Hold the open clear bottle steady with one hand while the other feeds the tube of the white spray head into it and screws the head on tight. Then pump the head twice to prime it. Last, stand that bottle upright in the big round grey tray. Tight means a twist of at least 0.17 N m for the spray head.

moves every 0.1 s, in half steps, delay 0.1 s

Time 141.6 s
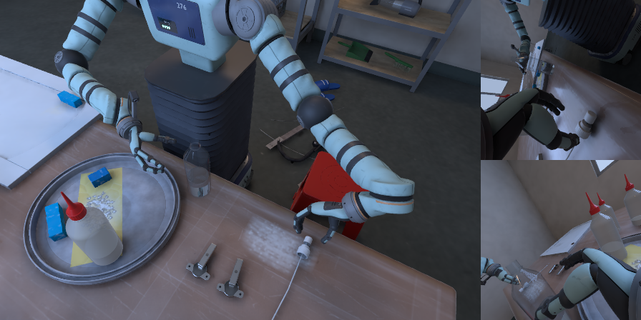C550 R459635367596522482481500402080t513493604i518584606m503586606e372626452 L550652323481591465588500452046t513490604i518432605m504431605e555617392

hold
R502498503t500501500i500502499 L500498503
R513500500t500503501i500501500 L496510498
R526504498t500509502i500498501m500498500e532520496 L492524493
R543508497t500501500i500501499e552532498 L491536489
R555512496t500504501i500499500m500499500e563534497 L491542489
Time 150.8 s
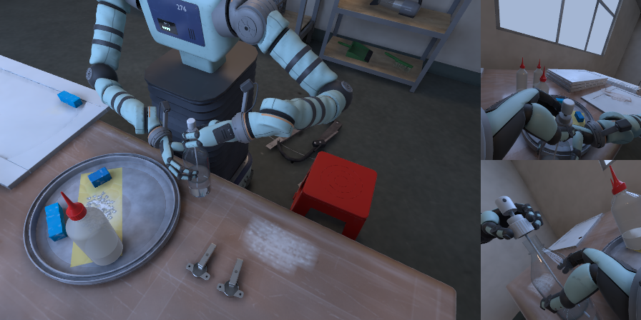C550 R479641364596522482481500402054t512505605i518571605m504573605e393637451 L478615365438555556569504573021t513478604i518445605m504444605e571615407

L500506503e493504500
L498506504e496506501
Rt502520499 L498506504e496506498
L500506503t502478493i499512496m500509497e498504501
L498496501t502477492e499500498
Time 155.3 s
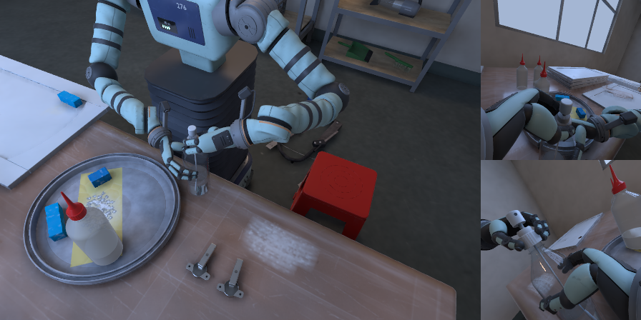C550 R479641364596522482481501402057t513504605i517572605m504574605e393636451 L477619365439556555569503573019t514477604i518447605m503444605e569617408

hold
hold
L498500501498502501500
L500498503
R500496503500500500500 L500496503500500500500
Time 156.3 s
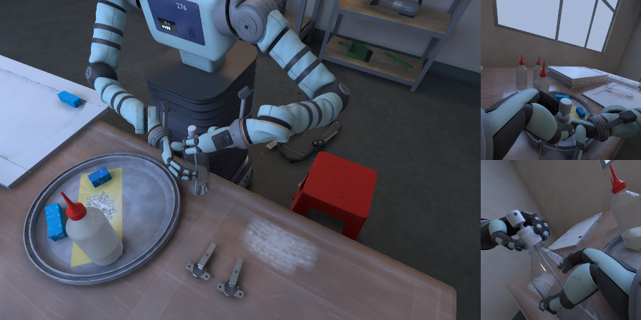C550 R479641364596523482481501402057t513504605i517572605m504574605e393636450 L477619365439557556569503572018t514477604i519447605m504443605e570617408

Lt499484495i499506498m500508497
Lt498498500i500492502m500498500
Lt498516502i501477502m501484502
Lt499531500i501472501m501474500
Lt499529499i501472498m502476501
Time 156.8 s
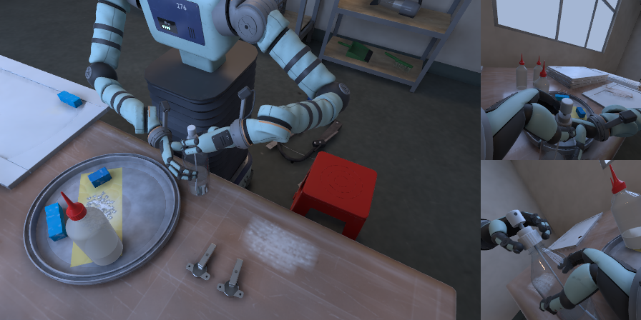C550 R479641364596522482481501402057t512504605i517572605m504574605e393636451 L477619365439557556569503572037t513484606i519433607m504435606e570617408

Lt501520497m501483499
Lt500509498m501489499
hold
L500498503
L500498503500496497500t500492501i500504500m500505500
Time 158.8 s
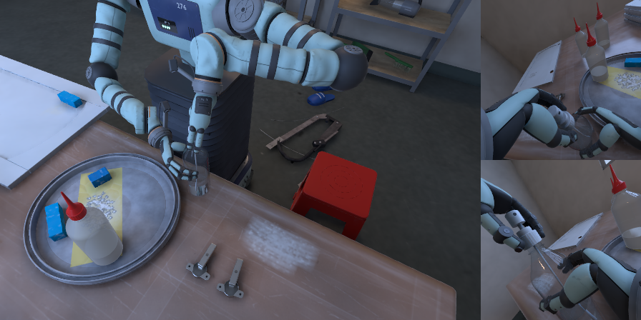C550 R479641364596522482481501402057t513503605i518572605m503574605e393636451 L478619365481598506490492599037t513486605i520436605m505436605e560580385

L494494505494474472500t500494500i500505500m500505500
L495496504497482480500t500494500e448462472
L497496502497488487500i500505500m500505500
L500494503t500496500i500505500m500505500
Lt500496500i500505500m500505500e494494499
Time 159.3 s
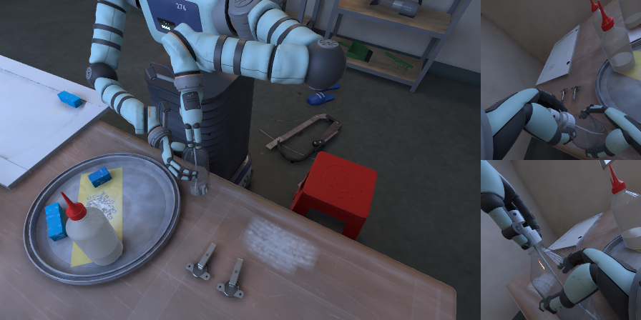C550 R479641364596522482481501402057t513503605i518572605m503574605e393636451 L478619365500600500471500596027t513481604i520441605m505441605e544573375

Lt500496500i500505500m500505500
Lt501490498i499505499m500505498
Lt502476492i498511496m499511495
Lt504465484i498517493m499516492
hold
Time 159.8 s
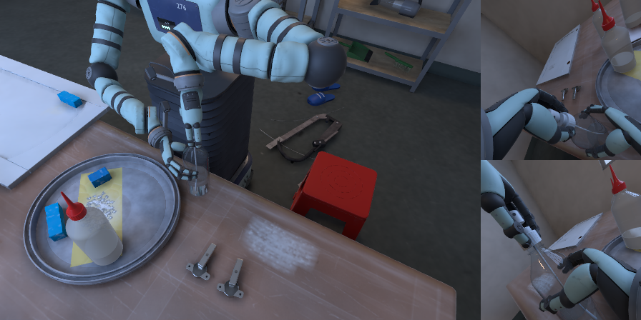C550 R479641364596522482481500402057t513503605i518572605m503574605e393636451 L478619365501600500471500596021t513478604i520444605m505443605e544571375

Lt503467484i498517494m500518492
L500496503500510500500
L501498504500532500500
L501498504501558502500
L502498506501584502500
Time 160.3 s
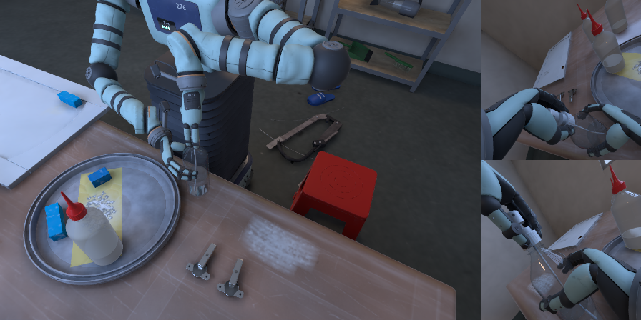C550 R478641364596522482481501402057t513503605i518572605m503574605e393636451 L478619365501600500488500599020t514477604i521445605m506443605e547574376

L502500506501600502500
L501498504500606500500
L500498503498606501500
L500498503500606503500
L501498502500606503500
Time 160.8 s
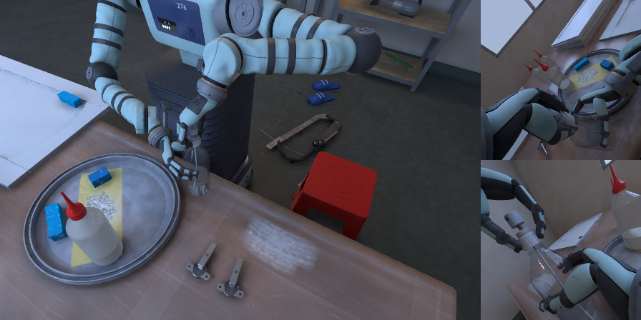C550 R479641364596522482481500402057t513503605i518572605m503573605e393636451 L478619366501600500574499567020t514476604i521445605m506443605e567573392

L502498499500604503500
L500498500501604502500
L500498500501604502500
L498498501500604500500
L498498504499604498500
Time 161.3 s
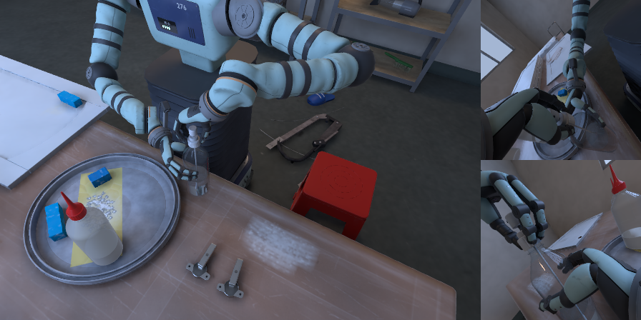C550 R479641364596523482481501402057t513503605i518572605m503573605e393636451 L479619365499600500597501474020t514477604i521445605m506443605e566581390

L498498504499604498500
L500498503499598498500
L500496503499574498500
L500496503499536498500
Rt500522499
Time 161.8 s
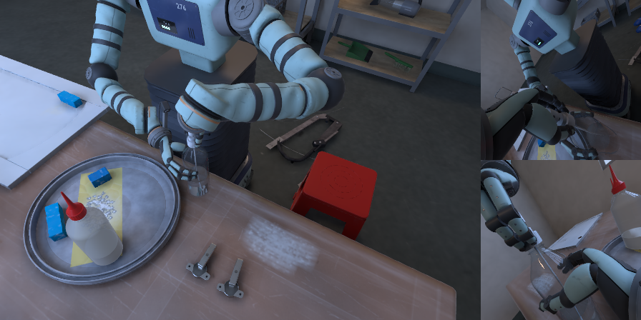C550 R478641364596522482481501402057t513503605i518572605m503573605e393636451 L478619365499600500546501411020t513477604i521446605m506443605e549589378

hold
hold
Lt502481493i498509497m499511496
Lt500498500i500501500m500501500
Lt500501500i500499500m500499500
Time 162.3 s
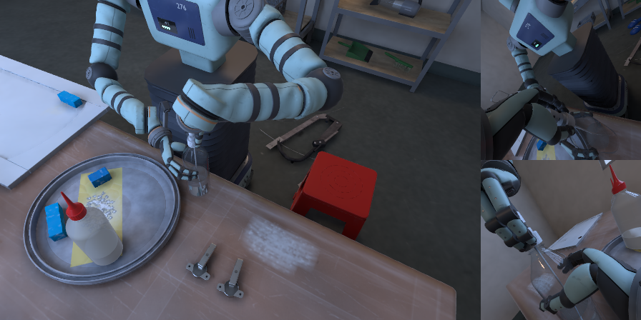C550 R479641364596522482481501402057t513503605i518572605m503573605e393636451 L478619365499600500545500411020t513478604i521445605m506443605e548588377

Lt500501500i500498500m500498500
Lt500501500i500498500m500498500
Lt500501500i500498500m500497500
Lt500505500i500495500m500495500
Lt500504500i499496500m500496500
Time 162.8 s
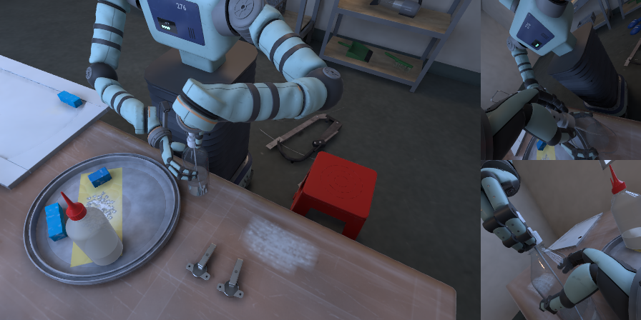C550 R479641364596522482481501402057t512504605i518572605m503574605e393636451 L478619365500600500545500411027t513481604i521442605m506440606e548588377

Li499497500m500499500
Lt500501500
L500498503500490500500m499501500
L499498506500468500500
L499496506500442500500
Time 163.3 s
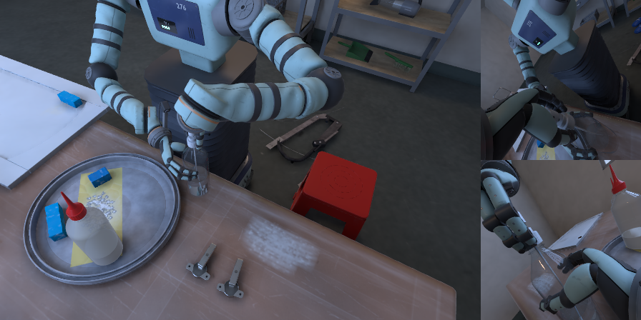C550 R479641364596522482481501402057t513504605i518572605m503573605e393636451 L478619365500600500551500414033t513484604i520439605m506438606e549588378

L501496504500416500500e558498539
L500496503500400500500
L498496504500394500500
L497496502498394501500
L497496502498394501500
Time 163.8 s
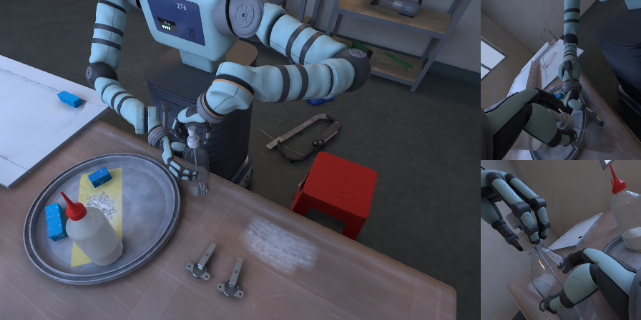C550 R479641364596522482481501402057t512504605i518572605m503574605e393636451 L478619366501600500599499484033t513484604i520438605m505438606e564583389

L497496502500394503500
L498498504501394502500
L498498504500394500500
L496496501500392500500
L496494498498408501500t500495500i500505500m500505500
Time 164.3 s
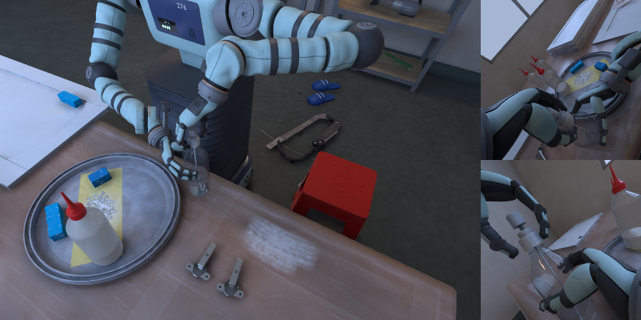C550 R479641364596522482481501402057t513504605i518572605m503573605e393636451 L478620366501600501565499576033t513484604i520438605m505438606e568571393

L497494500496444501500
L500496503497474500500i500505500m500506500
L500496503500490500500t499496500i500505500m500506500
Lt499499500i499505500m500501499
Li499501500m500502499
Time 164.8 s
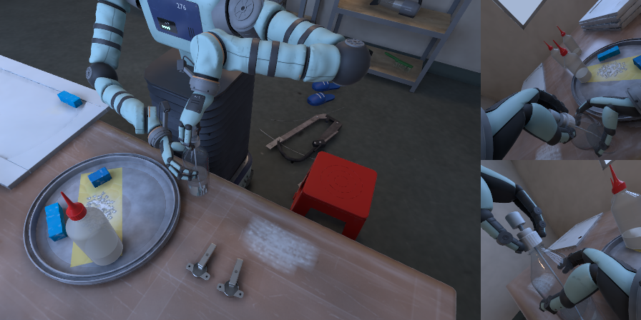C550 R479641364596522482481501402057t512503605i518572605m503573605e393636451 L478619365499600500532501595024t513480605i521444606m505443606e561577385

Lt501487497i499505498m500507497
Lt503476492i498510496m500513495
Lt503474491i498512496m500514495
Li498512496
hold
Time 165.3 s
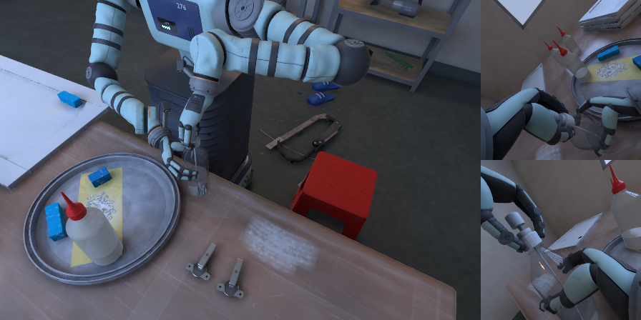C550 R479641364596522482481501402057t512504605i518572605m503573605e393636451 L478619365499600500533500595021t513478604i520446605m506443605e560577385

L501496504500510500500
L501498504502532499500
L499498506502558499500
L500498507500584500500t502473489i498513496m499515494
L502498506500600500500t502469487i498515495m499517493e532478538
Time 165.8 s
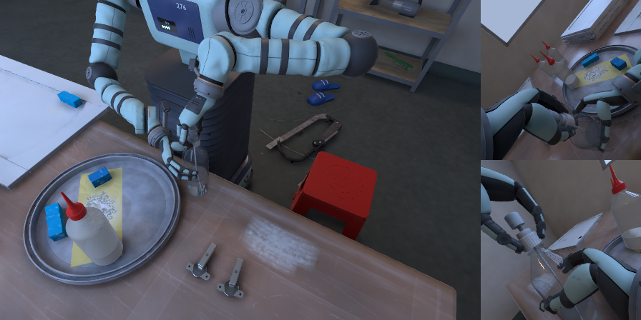C550 R479641364596522482481500402057t512503605i518572605m503573605e393636451 L478619366501600501561499579020t514478604i520446605m506443605e565574390

L502498503500604500500t503467485i498517494m498519492
L501498502500604503500
L501498502501602502500
L501498502500586500500
L501496504500548500500
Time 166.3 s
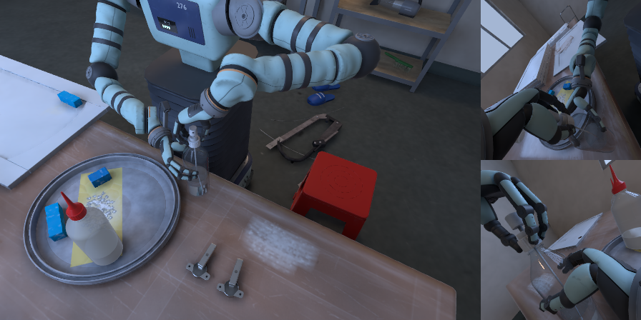C550 R479641364596522482481501402057t513503605i518572605m503573605e393636451 L478620366500600500600500494018t515477604i521447605m502445605e568577393

L499496506500528500500
L502496506500534500500t499473489i498512496m503514494
L502496503499542498500t497477492i498510497m503512495
L501498502499540498500t497477491
L500498503500534500500t497474489i497512495m501514493
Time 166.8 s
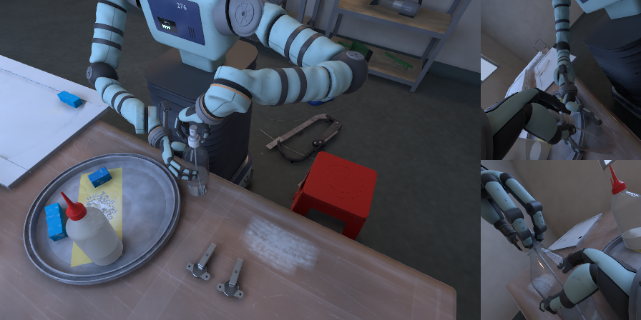C550 R479641364596523482481500402057t512503605i518572605m503573605e393636451 L479619366500600500591500458019t516477604i521447605m504444605e563584387

L500498503500528500500t498470487i497514495m501516493
L501498504499520498500t498467485i497516494m501517492
Rt502522499m500492498 L501498504499510498500i498516494
Lt497468485
Lt496468485
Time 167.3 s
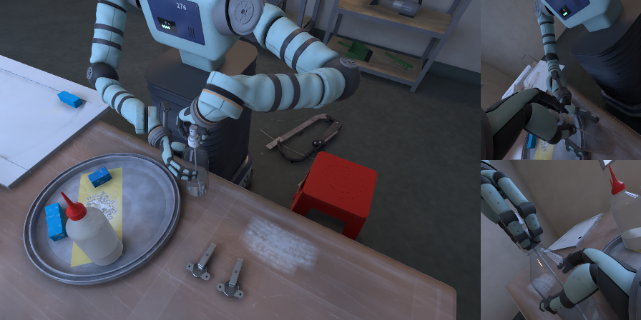C550 R479641364596522481481500402057t512504605i518572605m503573605e394636451 L479620366500600500582500442019t516477604i520447605m505445605e559587384

hold
Lt497481493i499509497m500510496
Lt500498500i500501500m500501500
Lt500501500i500499500m500499500
Lt500501500i499498500m500498500
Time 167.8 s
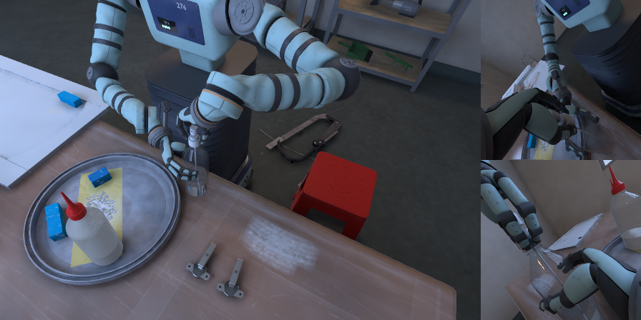C550 R479641364596522481481500402056t513504605i518572605m504574605e394636451 L479619366500600500582500442021t517479605i521446605m505444605e559587384

Lt499501500i499497500m500498500
Lt499502500i500497500m500497500
Lt498505500i500494500m500494500
L500496503t497504500m500495500
Lt497502500i500496500m500498500
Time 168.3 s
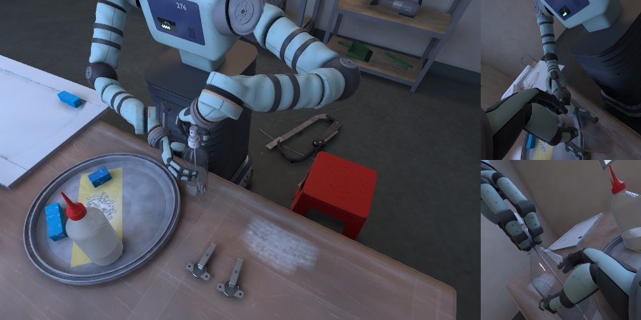C550 R479641364596522482481501402056t513504605i518572605m503574605e393636451 L479620366500600500582500442030t516483605i520441605m505439605e559587384

hold
Li500499500
hold
hold
L498488501500494500500t499497500i500501500m500501500
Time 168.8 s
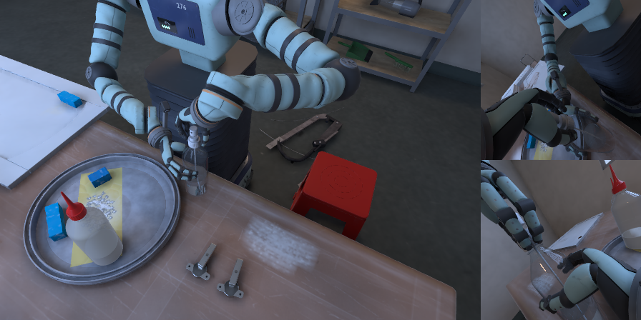C550 R479641364596522482481501402056t513504605i518572605m503573605e393636451 L479620366500600500582500442033t513484605i520438605m505438605e559587384

L498478501500484500500t500490499i500504500m500504499
R500496503 L498466501500472500500t500496499i500502500m500502499
Rt500521499m501492499 L497456500500464500500t500501500i500500501m500501500
L497452500500462500500i500499500
L496456501500462500500i500499500m500499501
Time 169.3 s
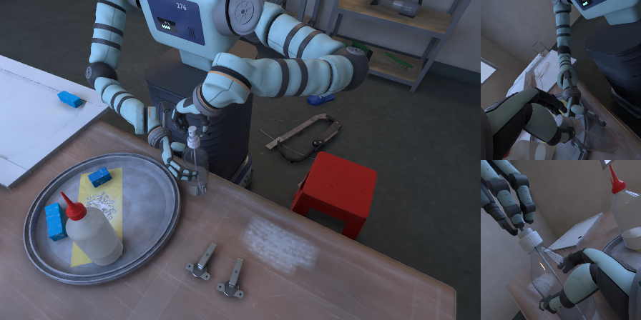C550 R479641364596522482481501402056t513504605i518572605m504573605e393636451 L478612365501600500593500463027t513480604i520440606m505440605e562581386

L496466501500470500500
L498476501498482501500t500497500i500504500m500503500
L498486501498492501500t500491500i500509500m500509500
L500494503500498500500t500490500i500510500m500510500
L500498503t500491498i499504499m500505498
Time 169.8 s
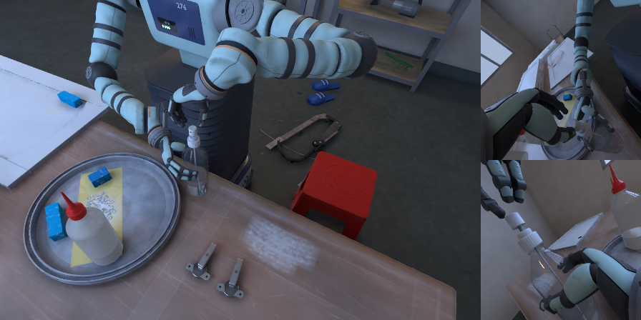C550 R479641364596522482481501402056t513504605i518572605m504574605e393636451 L478605365500600500598500482019t513477605i520445606m505445606e564574389

Lt499500500i500502500m500502500
Lt500497500i500504500m500504500
Lt500499501m500503501
Lt500497500m500503500
Lt501490497i499506498m500505498
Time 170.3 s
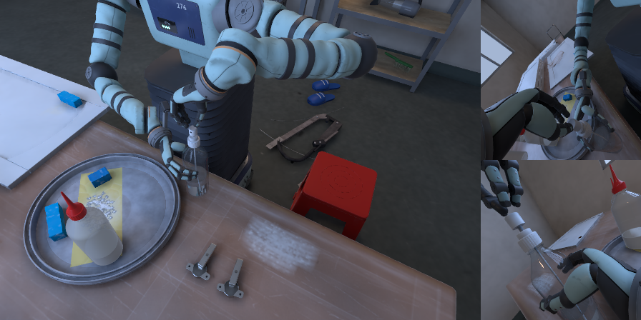C550 R479641364596522482481501402056t513504605i518572605m504574605e393636451 L478606365500600500598500482007t513471604i520452605m505451605e564574389

Lt502478491i498511496m499511495
Lt500498499i500501499m500501499
Lt499506502i501496501m501497501
Lm501495502
hold
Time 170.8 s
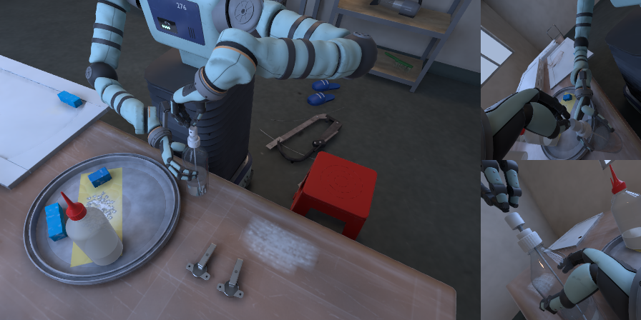C550 R479641364596522482481501402056t513504605i518572605m504574605e393636451 L478606365500600500598500482000t513466603i520454605m505454604e564575389

Lt500502501m500499501
Lt500505500i500496500m500496500
Lt500510500i500491500m500491500
Lt500514500i500486500m500486500
Lt500512500i500488500m500488500
